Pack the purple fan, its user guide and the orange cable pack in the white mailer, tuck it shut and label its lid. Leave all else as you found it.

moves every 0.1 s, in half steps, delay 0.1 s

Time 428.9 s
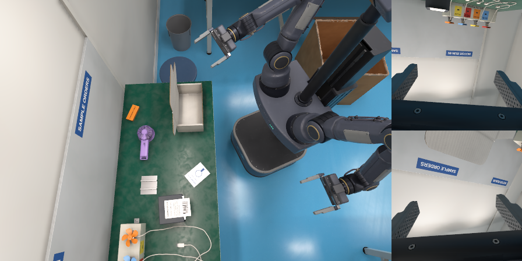C569 R500699408419507442556540427110e616661463 L600739268404507472528503404110e644661304

hold
R500494500e500494500 L500494500
R500480500e500480500 L500480500e500480500
R499464502e500466500 L499464502e499464502
R499454502e502460501 L499452502e498456506
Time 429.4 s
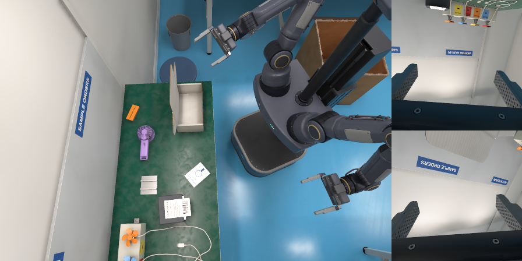C569 R500696408419507442556540427110e616660463 L600736268404507472528503404110e644659305

R501454503e504460501 L500452500e498456506
R502460501e500458500 L502460501e501460496
R500474500e494464498 L502474501e504472489
L499492502
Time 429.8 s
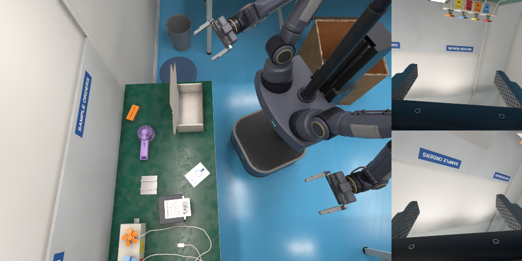C569 R500687408419507442556540427110e616651463 L600727268404507472529503404110e644649305

hold
hold
hold
L500498500
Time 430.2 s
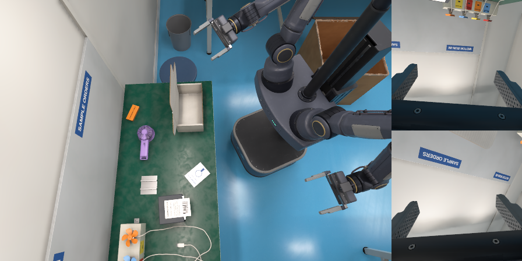C569 R500687408419508442556540427110e615649463 L600727268404507472528503404110e644648304

B502500499
B510502497
B523505495
B536508492
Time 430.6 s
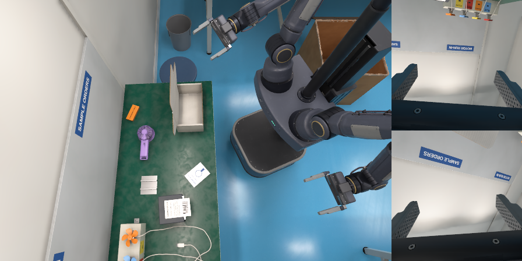C569 R499686408418507443555540427110e614649462 L598726267404507472528502404110e642648303

B546509489
B554510486
B558511485
B561512484
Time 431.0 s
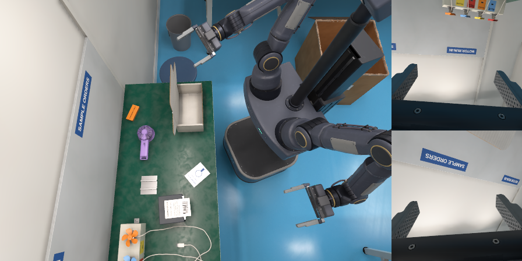C569 R481687400417508445553540425110e600649451 L575727256403507476524503403110e623648292

B562513484
B559512485
B553510487
B545509489
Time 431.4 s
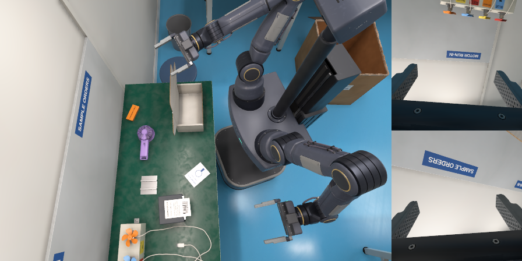C569 R459687391414508449549540423110e581649437 L546727243402507480520503402110e596648277

B535507491
B523505494
B511502497
hold
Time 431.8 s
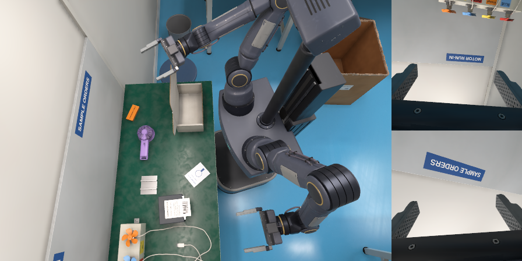C569 R448687387413508451547540421110e569649430 L531727237402507483518503402110e580648269

hold
hold
hold
hold
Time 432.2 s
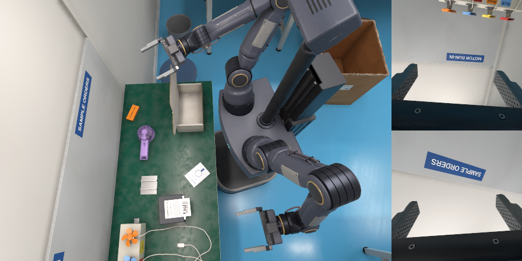C569 R448687388413507451547540421110e569649429 L532727238402507483518503402110e579648269

hold
R495506496503496497460 L496502507498506499490
R487516488507494492460 L490506513494512498500
R476528478510488487460 L483510522489520495500
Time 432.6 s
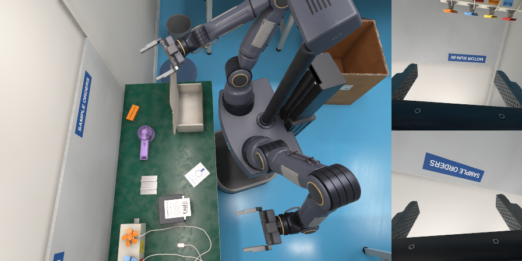C569 R447688387414510450549540423110e568649430 L531727238401507485515502401110e579648268

R470538468514484481460 L478514529485526493500
R466548462517482478473 L475516534485530493500
R465554458520480477500 L474518536485532493500
R468560456520480477500 L474520536483532493500
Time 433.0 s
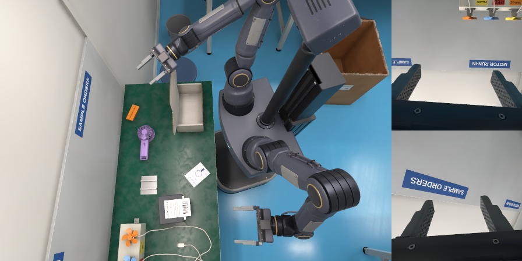C569 R440697380423528442564541434066e555646432 L526730245401511504495491401100e579650266

R471566453520480477500 L477520535483534493500
R471570451520480477500 L477520535483534493500
R472576449520480477500 L476520537483534493500
R474580450520480477500 L476520537483532493500
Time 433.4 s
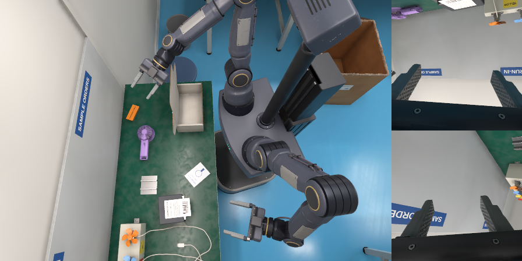C569 R434711369439549438579537451066e536644430 L520735252405518527470480407100e578651263

R476582449520480477500 L479518535483532493500
R478584449520478477500 L479518535483532493500
R481586452520480477500 L479520533483532493500
R483590453520480477500 L479520533483534493500
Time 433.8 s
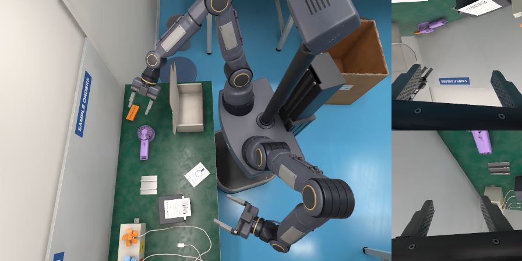C569 R428729358459567438591528469066e513646426 L515739260415528546447471420100e576651262

R483590455518480476500 L481520534483534493500
R484592457518480476500 L482520532483532493500
R485590462517480478500 L482518532483532493500
R487588467519480479500 L484518533483532493500
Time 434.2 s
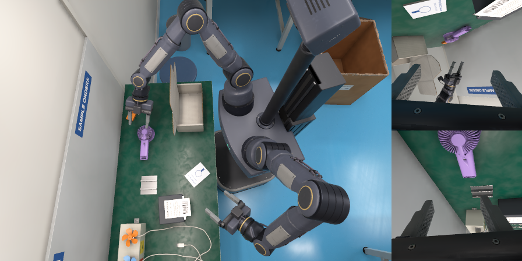C569 R424750348481581444598514487066e492654413 L510744266431539561428466440100e574652260

R489580474517482480500 L485516527485528495500
R493560481513486485500 L489512522489520496500
R495540488507490490500 L491508516492514498500
R498516493503496497500 L498504508496508499500
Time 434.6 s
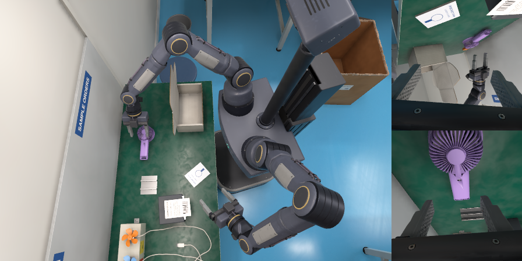C569 R422765342499588453600501500066e478665400 L507748272445547568417464458100e571653259

R500506500
hold
R501498503
hold
hold
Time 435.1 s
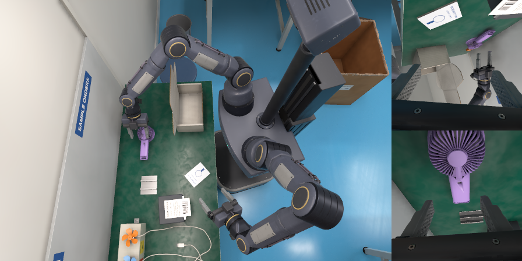C569 R421767342500588453600500501066e476667398 L507748272447548569416464460100e570654258

R501496503 L503498503
hold
hold
L501498503
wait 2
R505510497
R509526492
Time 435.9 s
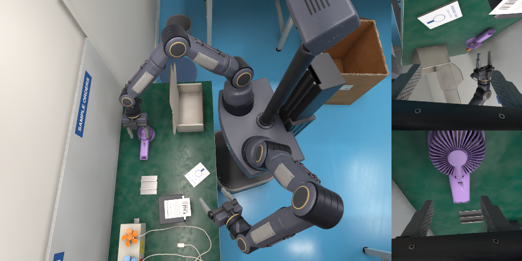C569 R421767342500588453600500501066e476667398 L507748272446548569416464460100e571653258

R509546486
R508560482500498500500
R505562483
R504554487
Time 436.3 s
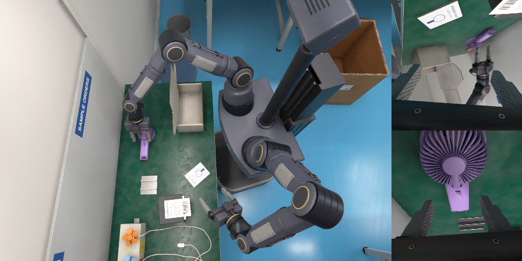C569 R422774339500588453600500501066e473671395 L507748272446548569416464460100e571653258

R502542492
R501528496
R501514498
hold
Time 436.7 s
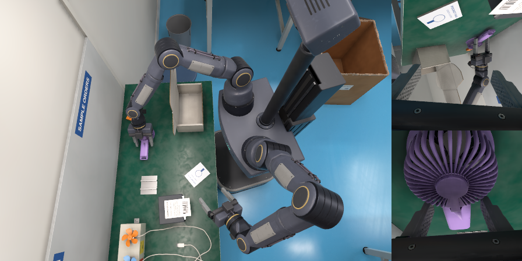C569 R423786336501588453600500502066e469677393 L507748272446548569416464460100e571653258

hold
hold
R501498503500500500469
hold
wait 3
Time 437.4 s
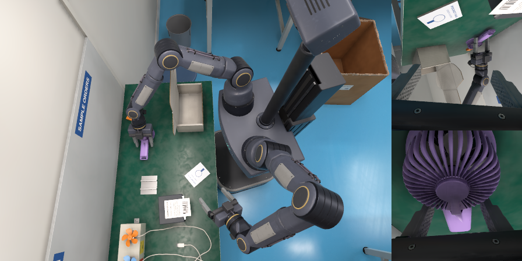C569 R423786336501588453600500501066e468678393 L507748272446548569416464460100e571653258

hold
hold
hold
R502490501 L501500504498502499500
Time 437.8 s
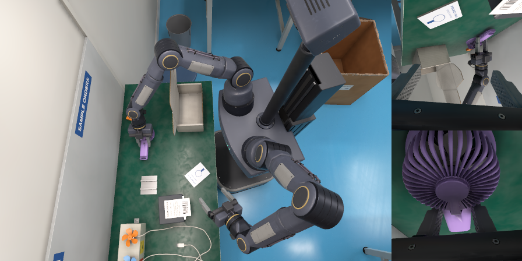C569 R423786336501588453600500501039e468678393 L507748272446548569416464460100e571653258

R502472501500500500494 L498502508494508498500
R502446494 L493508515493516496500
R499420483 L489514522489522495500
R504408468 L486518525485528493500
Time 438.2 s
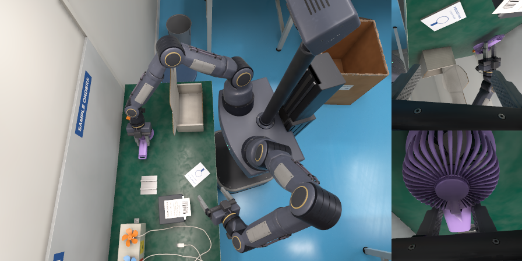C569 R423778335501588453600500501039e471674393 L506749274453552572412465468100e569654258

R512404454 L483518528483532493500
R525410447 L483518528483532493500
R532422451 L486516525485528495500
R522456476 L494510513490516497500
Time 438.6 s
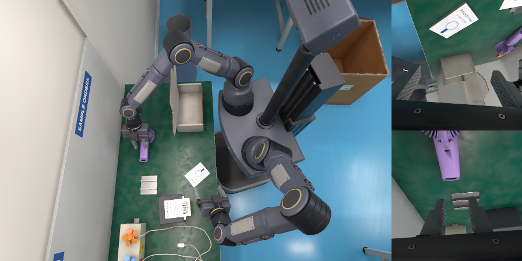C569 R426758325501588453600500501033e480665389 L502754280473563573406467494100e564655255

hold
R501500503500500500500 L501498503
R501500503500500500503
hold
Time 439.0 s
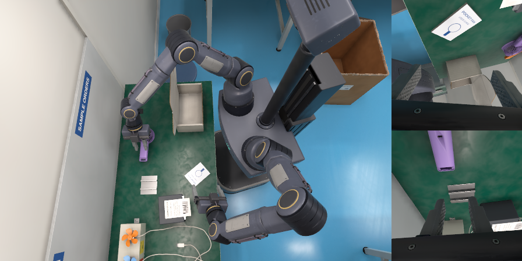C569 R428755323500589454600500501033e483662388 L501755281477565573405468499100e562656255

R501500503500500500533
R499504510
R493512521
R489524534
